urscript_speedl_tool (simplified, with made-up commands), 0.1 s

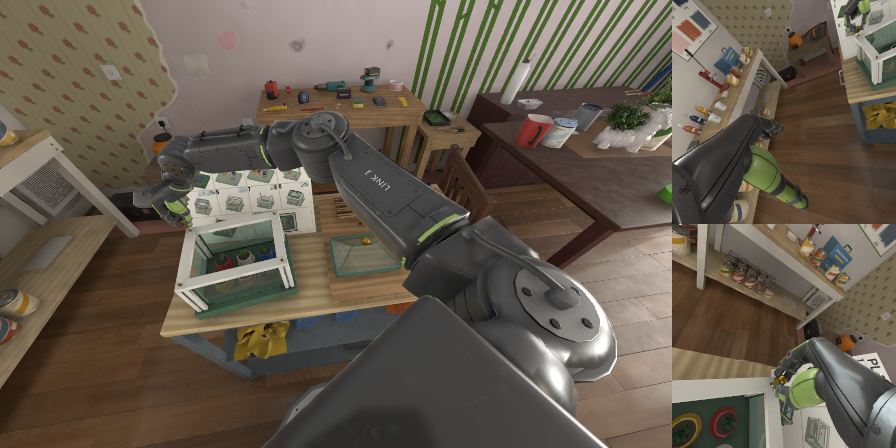R -401 435 404, 2 100 0, -97 2 24, 7, tips 15 36 124, 24 58 125, 6 58 125, -10 42 59, -22 40 54. L -491 281 -144, 0 100 0, 63 0 -78, 96, tips 15 12 123, 21 -106 124, 4 -106 125, -13 -107 122, -28 -104 102. Base. Head -39 48. Camera 625, 0 74 67, 100 0 0

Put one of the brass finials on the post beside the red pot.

right: speedl(in_tool([0.000, 0.002, 0.020, 0.00, 0.00, 0.00]), a=5)
right: rq_move(255)
right: set_thumb([0.000, 0.000, 0.000])
right: set_index([0.000, 0.000, 0.000])
right: set_middle([0.000, 0.000, 0.000])
right: set_ring([0.000, 0.000, 0.000])
right: set_little([0.000, 0.000, 0.000])
left: speedl(in_tool([0.000, 0.000, 0.000, 0.00, 0.00, 0.00]), a=5)
left: rq_move(0)
left: set_thumb([0.000, 0.000, 0.000])
left: set_index([0.000, 0.000, 0.000])
left: set_middle([0.000, 0.000, 0.000])
left: set_ring([0.000, 0.000, 0.000])
left: set_little([0.000, 0.000, 0.000])
set_base([0.000, 0.000, 0.00])
set_head([0.00, 0.00])
